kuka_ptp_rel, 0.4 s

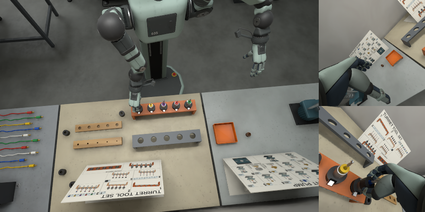R joints 135 3 21 134 40 26 42, 429 -203 148, -1 0 -100, 91 -42 -1, 27, tips 13 19 104, 20 58 105, 5 59 105, -8 36 47. L joints 156 -14 -59 124 -56 -11 -15, 430 345 355, 0 0 -100, -100 0 0, 81, tips 13 10 103, 18 -89 104, 3 -89 105, -11 -90 102. Torso joints 760. Base. Camera 785 -162 1087, -33 7 -94, 23 97 0

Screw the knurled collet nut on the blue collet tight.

R: PTP_REL {A1 -4.89, A2 -7.09, A3 6.14, A4 -15.39, A5 13.21, A6 -34.42, A7 35.23}
R: GRIP(11.9)
L: PTP_REL {A1 0.04, A2 -0.10, A3 0.04, A4 -0.09, A5 0.00, A6 -0.10, A7 0.17}
